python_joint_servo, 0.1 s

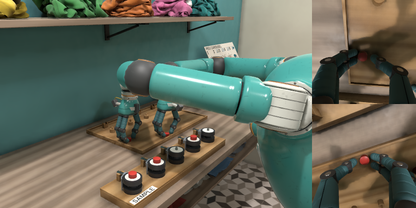R joints 107 44 -67 99 86 -91 13, 498 -28 28, 2 4 -100, 42 91 5, 29, tips 0 -24 146, 12 22 146, -12 22 147. L joints 122 44 -91 74 -80 81 -44, 598 83 27, 1 4 -100, -17 -98 -4, 28, tips 0 23 145, 12 -23 146, -12 -23 147. Torso joints 366. Base. Camera 33 912 468, 46 -84 -30, -88 -48 1
right.servo_j([1.862, 0.768, -1.177, 1.726, 1.503, -1.596, 0.218])
right.gripper.move(0.029)
right.move_thumb(0.000, -0.024, 0.146)
right.move_index(0.012, 0.022, 0.146)
right.move_middle(-0.012, 0.022, 0.147)
left.servo_j([2.124, 0.759, -1.595, 1.300, -1.388, 1.411, -0.764])
left.gripper.move(0.028)
left.move_thumb(0.000, 0.023, 0.145)
left.move_index(0.012, -0.023, 0.146)
left.move_middle(-0.012, -0.023, 0.147)
torso.move(0.366)
base.move(0.000, 0.000, 0.000)

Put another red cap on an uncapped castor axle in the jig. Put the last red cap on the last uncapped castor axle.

right.servo_j([1.861, 0.768, -1.177, 1.725, 1.502, -1.595, 0.217])
right.gripper.move(0.022)
right.move_thumb(0.000, -0.018, 0.145)
right.move_index(0.012, 0.018, 0.146)
right.move_middle(-0.012, 0.017, 0.147)
left.servo_j([2.123, 0.758, -1.596, 1.299, -1.388, 1.411, -0.765])
left.gripper.move(0.023)
left.move_thumb(0.000, 0.019, 0.145)
left.move_index(0.012, -0.018, 0.146)
left.move_middle(-0.012, -0.018, 0.147)
